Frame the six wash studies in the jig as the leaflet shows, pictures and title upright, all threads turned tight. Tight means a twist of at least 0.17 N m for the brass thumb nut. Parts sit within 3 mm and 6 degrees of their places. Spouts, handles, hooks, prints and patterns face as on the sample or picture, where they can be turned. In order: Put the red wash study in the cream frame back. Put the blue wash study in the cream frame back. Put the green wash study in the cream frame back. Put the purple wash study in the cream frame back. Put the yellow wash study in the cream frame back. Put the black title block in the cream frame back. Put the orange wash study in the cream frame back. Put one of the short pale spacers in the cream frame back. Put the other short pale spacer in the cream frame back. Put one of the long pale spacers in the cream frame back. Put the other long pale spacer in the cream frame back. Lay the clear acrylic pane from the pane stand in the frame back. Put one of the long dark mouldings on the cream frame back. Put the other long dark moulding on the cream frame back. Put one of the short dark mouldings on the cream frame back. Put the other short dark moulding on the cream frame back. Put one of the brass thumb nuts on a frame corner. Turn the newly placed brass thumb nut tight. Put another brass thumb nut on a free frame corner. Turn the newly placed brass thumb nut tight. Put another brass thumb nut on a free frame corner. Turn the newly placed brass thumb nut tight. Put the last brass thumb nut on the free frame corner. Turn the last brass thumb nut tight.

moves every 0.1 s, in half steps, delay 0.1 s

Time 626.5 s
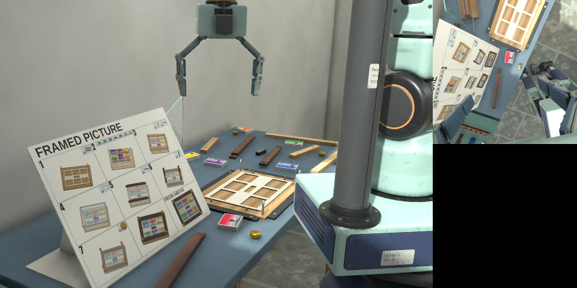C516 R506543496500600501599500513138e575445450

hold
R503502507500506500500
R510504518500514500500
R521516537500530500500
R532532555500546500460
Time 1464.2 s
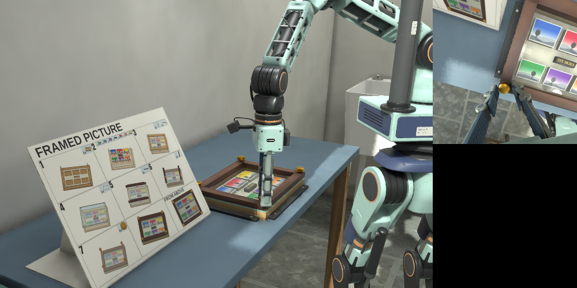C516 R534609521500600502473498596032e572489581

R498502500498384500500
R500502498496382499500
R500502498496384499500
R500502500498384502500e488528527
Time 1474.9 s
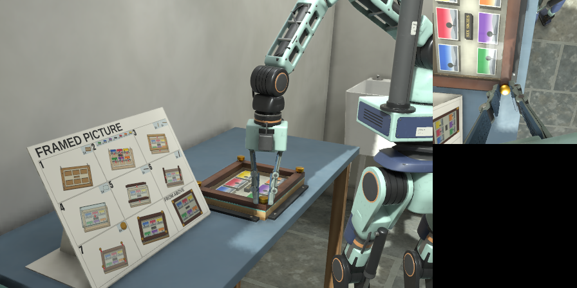C516 R533609521499600501599501486026e581480563

hold
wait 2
R500498500500502498500
R502490500500502498539
R502472500
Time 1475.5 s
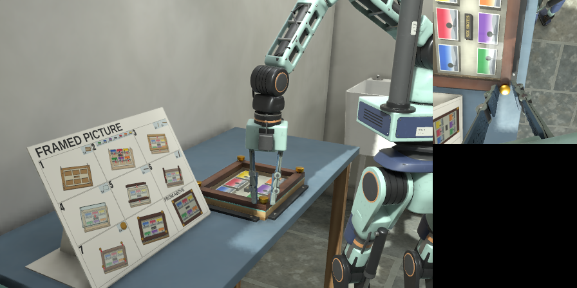C516 R533609521500600501599500485032e582479564

R502454500
R500444502
R500444502
R500444500
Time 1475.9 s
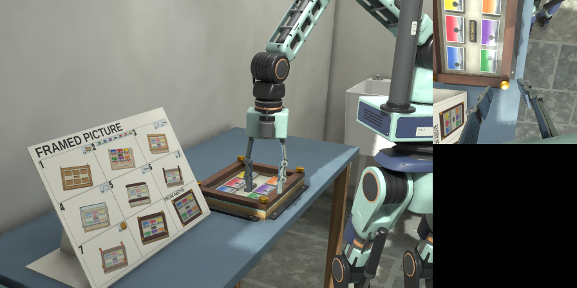C516 R533598521500600501599500485071e585473566

R500448500
R500462500
R498476500
R498490500
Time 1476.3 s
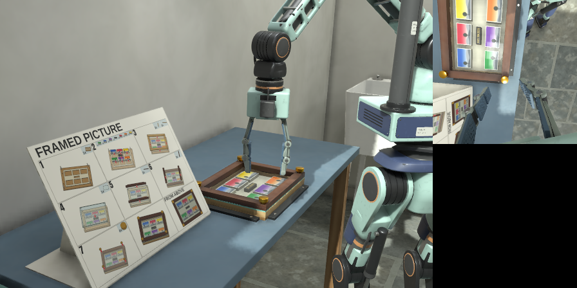C516 R533589521500600501599500485071e588469567

hold
R500500500
hold
hold
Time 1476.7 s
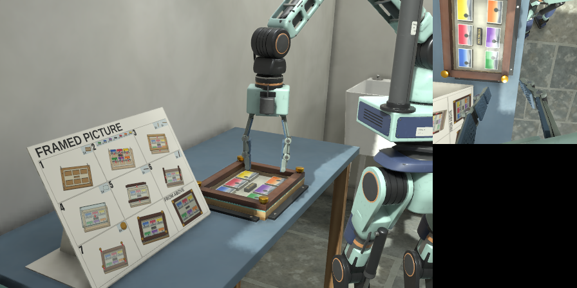C516 R533588521500600501599500485071e588469568

hold
hold
hold
hold
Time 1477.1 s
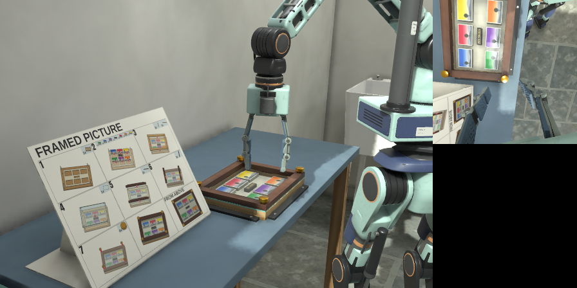C516 R533588521500600501599500485071e588469568

hold
hold
hold
hold
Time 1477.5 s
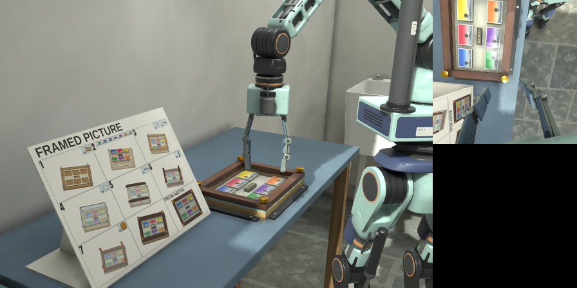C516 R533588521500600501599500485071e588469568

done
